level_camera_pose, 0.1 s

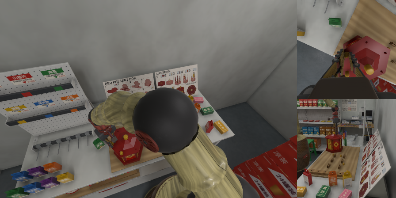R -216 744 316, 0 100 1, 67 0 74, 16. Camera 944, 0 75 66, 100 0 0
R446686329500600501567500574016

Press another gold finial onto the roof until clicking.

R446686329500600500567500574026
